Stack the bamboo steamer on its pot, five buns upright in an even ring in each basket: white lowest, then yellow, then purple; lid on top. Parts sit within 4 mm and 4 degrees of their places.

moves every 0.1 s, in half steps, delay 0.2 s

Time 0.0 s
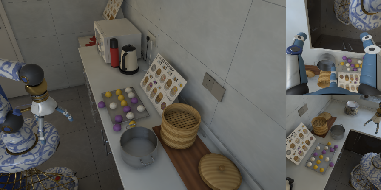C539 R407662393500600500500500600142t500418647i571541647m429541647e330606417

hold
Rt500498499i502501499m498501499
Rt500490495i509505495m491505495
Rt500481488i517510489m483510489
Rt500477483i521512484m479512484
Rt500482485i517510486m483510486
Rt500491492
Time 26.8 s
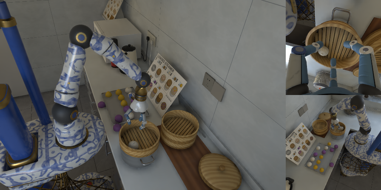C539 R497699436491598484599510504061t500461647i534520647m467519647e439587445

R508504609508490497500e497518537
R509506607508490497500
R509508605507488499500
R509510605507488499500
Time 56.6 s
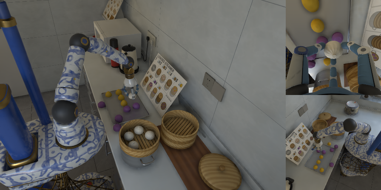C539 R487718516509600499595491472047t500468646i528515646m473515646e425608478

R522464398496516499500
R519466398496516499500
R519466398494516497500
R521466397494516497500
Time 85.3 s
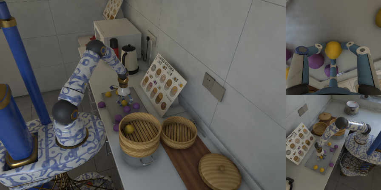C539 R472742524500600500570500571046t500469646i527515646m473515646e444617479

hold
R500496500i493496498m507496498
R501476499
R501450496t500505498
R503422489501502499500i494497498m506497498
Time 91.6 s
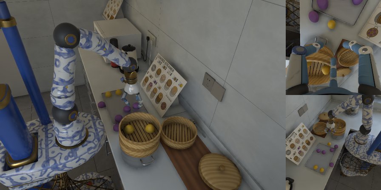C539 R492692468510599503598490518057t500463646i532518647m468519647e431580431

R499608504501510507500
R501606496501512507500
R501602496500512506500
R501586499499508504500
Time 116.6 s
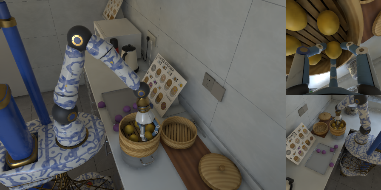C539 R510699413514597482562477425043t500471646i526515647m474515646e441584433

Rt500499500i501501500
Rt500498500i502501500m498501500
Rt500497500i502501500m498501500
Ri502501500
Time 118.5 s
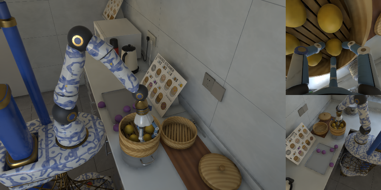C539 R509701411515597483562477425051t500466647i530517647m471516646e440583432

R567456555503480508500t500485500i514508500m485508500
R581476560503476508500t500483500i515509500m484509500
R585486562503474508500t500483500i516509500m484509500
R588488562503474508500t500482500i516509500m484509500
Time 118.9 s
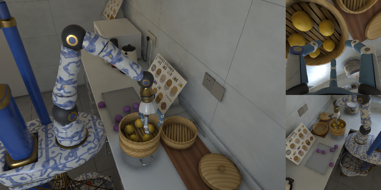C539 R515687419513598485570480431076t500453647i540523647m460523647e438582431

R588490562504474507500t500483499i516509499m485509499
R587496560506474506500t500483499i516509499m485509499
R585510559506474506500t500489500m489507500
R582528559504474504500t500494500i506504500
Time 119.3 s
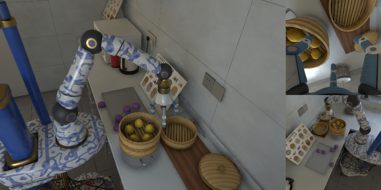C539 R533684433508599489583487445122t500430647i560534647m440534647e453591440

R575550552504474504500t500497500m498501500
R564568544507474504500t500499500
R551586534507474504500
R535594524506474503500
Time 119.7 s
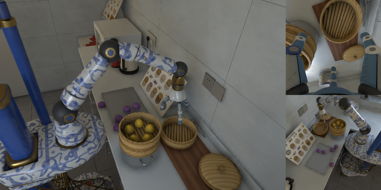C539 R550689445505600492592493462142t500418647i571541646m429541647e469604444

R524600515506476503500
R516598510506476503500
R510584504506480503500
R504564501504484501500
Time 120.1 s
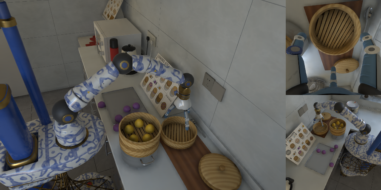C539 R558709451501600497598498479142t500418647i571541647m429541647e481618445

R500536500
hold
R500500500501500499500
hold
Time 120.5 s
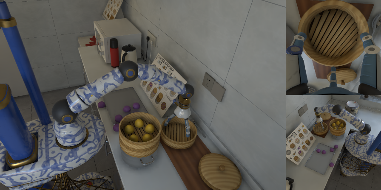C539 R559722452500600499600500490142t500418647i571541647m429541647e486626444

R499502499t500499499i501500499m499501499e500502506
R499516499e503510508
R499532499
R500542500
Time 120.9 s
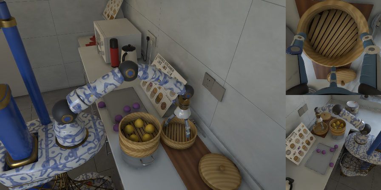C539 R559722452500600500600500490142t500418647i571541647m429541647e486626444

R500546500t500498499i502501499m498501499
R500540500t500495497i504503497m496502497
R499532499t500498499i502501499m498501499
R499516499t500494496i506503496m494503496
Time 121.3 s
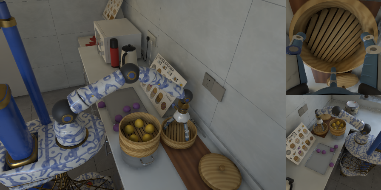C539 R559731452500600500600500490142t500417646i572541646m428542646e487630445

R500506500t500490493i509505493m491505493
hold
Rm494503496
Rt500496497i504502497m495504496
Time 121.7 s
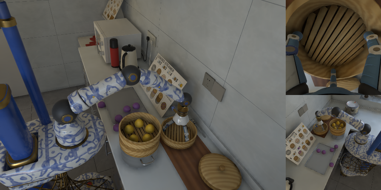C539 R559735452500600500600500490142t500411642i577544643m423544643e488632445

Rt500495498i504503497m494504496
Rt500494497i505503496m493505495
Ri506504496m492506494
Rt500493496
Ri507505495m491507493
Rt500492496i508505495m490507493
Rt500491495i509506494m489508492
Rt500490494m488509491
Ri510506493
R500496500t500489493i511507492m487510490
R497474500500498500500m486510489
R496448499500496500500t500488492i512507491m486511488
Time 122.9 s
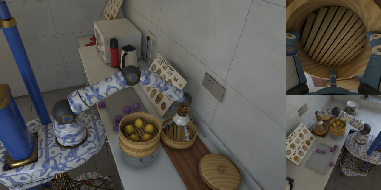C539 R559735452500600500600500490142t500407639i580546640m420545640e489633445

R493420499500492500500t500487491i513508490m485511487
R492402497500488500500t500486491i514508490m484512487
R487392496500486500500t500485490i514508489m484512486
R484388496500484500500i515508488m483513485
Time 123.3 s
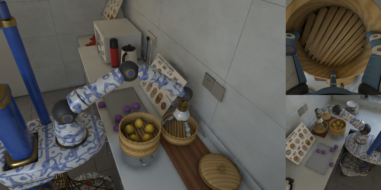C539 R558723452500600500600500495142t500407639i580547640m420545640e486626444

R484390496499486501500i516509487m482513484
R484390496499486501500t500485490m482514483
R483392494501484501500i517510486m481514482
R477396492501484501500t500484490
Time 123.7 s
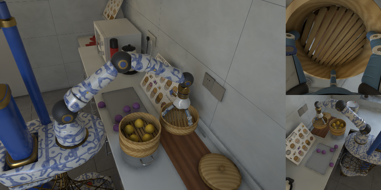C539 R555700451501600500600499506142t500407639i580546639m420546640e479613441

R457410480499486501500i518510485m480515481
R436430471499486501500t500484489m479515480
R416456459500486503500i519511484m478515480
R406478452500486503500t500483489i520511484m478516479
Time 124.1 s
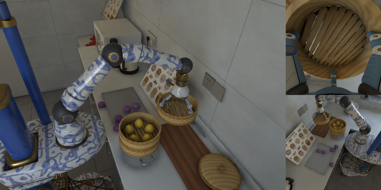C539 R548681448501600500599499517142t500407639i580547639m420546639e471602438

R404492450499486501500i521510483m477515478
R404494450499484501500t500482488i522510482m476516474
R404496450500484503500i522510481m476516472
R402498448500486503500i523510481m475517470
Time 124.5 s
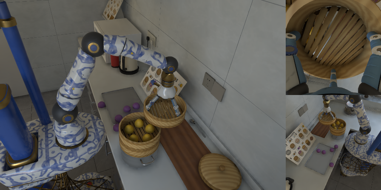C539 R529676438501600500596499527142t500408640i580548640m421546643e454588430

R402502448499486501500t500481487i524510480m477515472
R406508452499486501500i524510479m479514474
R431522465500488503500t500480487i524510478m481512476
R457534478500492503500i525511475m483510477
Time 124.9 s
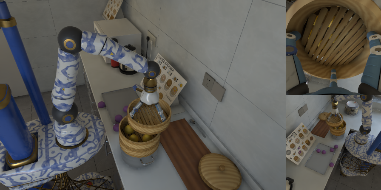C539 R509677427501600500592499538142t500409640i580548641m421547643e437580421

R482526490i525512473m483509478
R493508496499498501500t500480486i525513472m482509477
Rt500480486i522512474m481509476
Ri519512476m480509476
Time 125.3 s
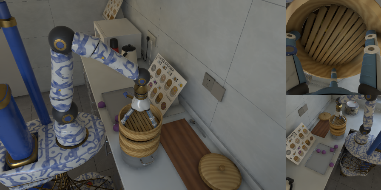C539 R501682423500600501591499543142t500408639i582545642m423547644e430579417

Ri516511478m480509476
Ri514509479m480510476
Ri514509479m481511476
Ri515509478m482511476
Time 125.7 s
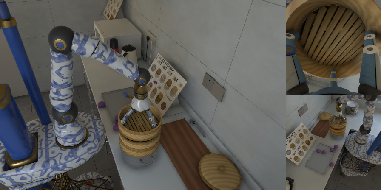C539 R501682423500600500590500543142t500406639i580545643m422545644e430579417

R500502500i515509478m482512476
R503508500t500482488i515509478m483512476
R503514500501500499500i515509478m483512476
R503516500i515510478m483513476
R501514499500500497500t500483488i515510478m483513476
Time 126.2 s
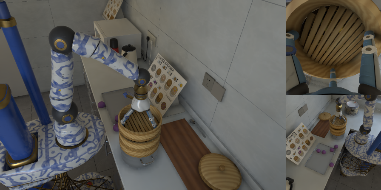C539 R501683423500600500590500543142t500406638i579545644m421544644e431579417

R501512499i515510478m483514476
R500508500i515510478m483514476
R500506500t500484488i515510478m483514476
Ri515510478m483514476
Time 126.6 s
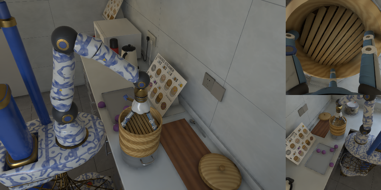C539 R501686423501600501590498543142t500405638i579545644m421544644e432579418

Rt500501502i496499499m504500499
Rt500506506i493497502m507498502
R501506501t500509507i492496503m508497503
Rt500505502i491494504m509494504
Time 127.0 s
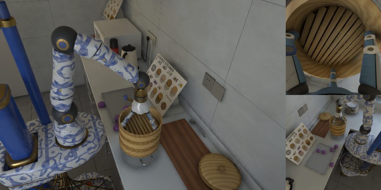C539 R501686423502600501590498543142t500406639i578545644m422545644e432579418

Rt500511503i479487507m521487507
Rt500503502i500500501m500499500
Ri506504498m494503498
Rt500501501i503502499m497502499
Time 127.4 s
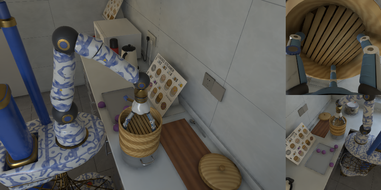C539 R502687423502600501590498543133t500418645i562535650m438535650e433579418

Rt500501501i504502498m496503498
hold
hold
hold
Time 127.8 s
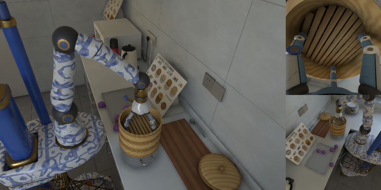C539 R502687423502600501590498543142t500418647i569540648m432540648e433579418

Rt500495497i505503497m495503497
R499498501t500490494i509505494m491505494
R496498501
R496498501
hold
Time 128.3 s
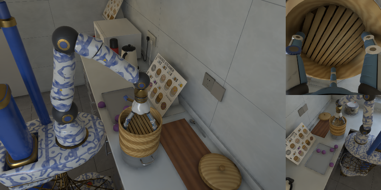C539 R502687423502600501590498543142t500415645i573542645m427542645e433579418

Ri502501498
hold
Ri503502498
hold
R499500501
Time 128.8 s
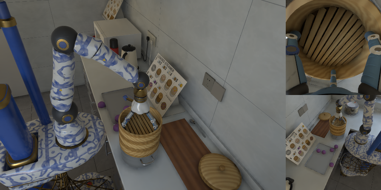C539 R501687423502600500590498543142t500407641i578545641m421546641e432579418

R499500504
R499498504
R499498504
R499500504i503501498
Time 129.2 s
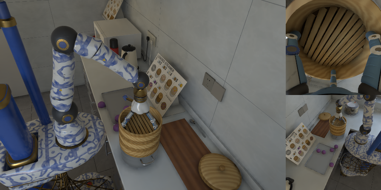C539 R501687423502600501590498543142t500408641i579546641m421546641e432579418

hold
hold
hold
R499470501t500508504i498498502m505497503
R497440506t500513506i492495505m509495506
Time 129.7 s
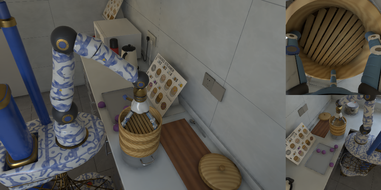C539 R501687424502600501590498543142t500408641i578545641m421546641e432579418

R493422524t500512505i492495505m510494506
R487424547t500508502i491495503m509495503
R481448574i492495501m509495501
R474478595t500503500i490494501m511494500
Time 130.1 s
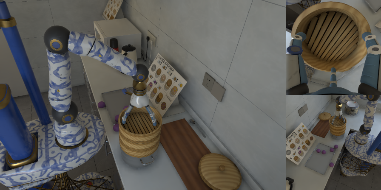C539 R500676426502600501590498543142t500419646i572542645m428542645e426578415

R474500606t500504500i489494500m510494500
R474508606t500507500i489494500m510494500
R474510606501500501500t500509500i490494500m510494500
R474510606t500509500i489494500m510494500
